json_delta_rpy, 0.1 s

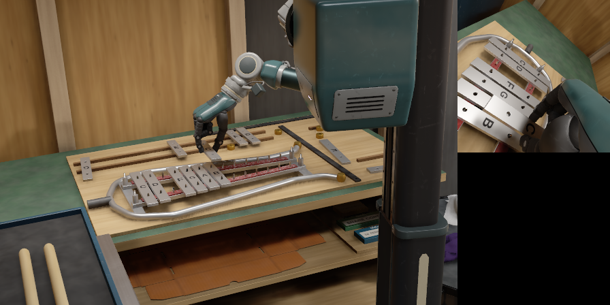R 258 -461 91, 12 1 -99, 96 24 12, 10, tips 15 30 124, 15 65 126, 7 45 63, -10 43 56, -22 42 51. Base. Camera 329 1115 692, -7 -93 -37, -99 10 -5

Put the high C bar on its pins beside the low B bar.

{"arm": {"position": {"x": -12.9, "y": 10.2, "z": -4.2}, "rotation": {"roll": 0.1, "pitch": -0.2, "yaw": -0.1}, "grip": 0.00}}
